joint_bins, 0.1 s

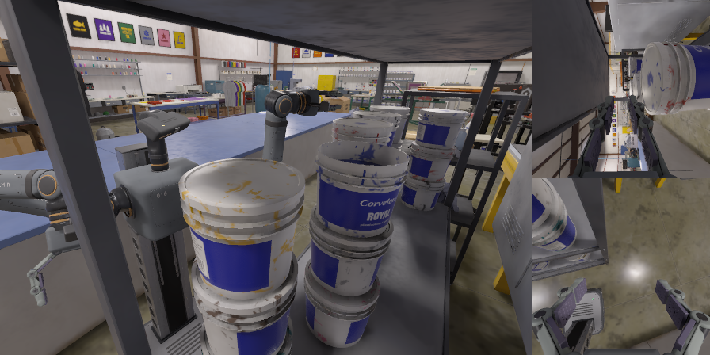R joints 31 121 135 109 -79 -136, 386 -332 1134, 43 -16 -89, -11 -99 12, 106. L joints 86 0 87 -75 -88 -84, 495 435 1481, 26 97 0, -1 0 -100, 24. Torso joints 632. Camera 922 -334 1557, -64 66 -39, 72 70 1

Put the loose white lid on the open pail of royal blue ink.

128 128 128 128 128 128 255 128 129 128 129 125 129 58 128
